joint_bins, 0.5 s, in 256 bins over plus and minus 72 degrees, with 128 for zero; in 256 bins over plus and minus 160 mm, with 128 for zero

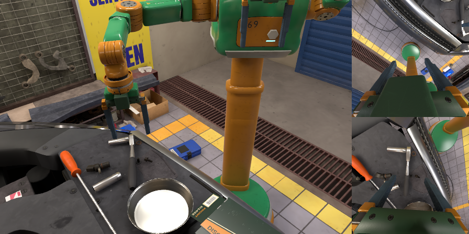R joints 98 66 -107 76 98 -81 -6, 382 -356 928, 0 4 -100, -25 97 4, 80. L joints 134 4 -91 83 -47 97 -99, 279 -19 1141, 0 0 -100, 0 -100 0, 80. Torso joints 821. Camera 941 -138 1372, -81 -13 -57, -12 99 -5

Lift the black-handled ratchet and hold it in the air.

134 125 120 126 129 129 127 255 128 128 128 127 128 129 128 255 127
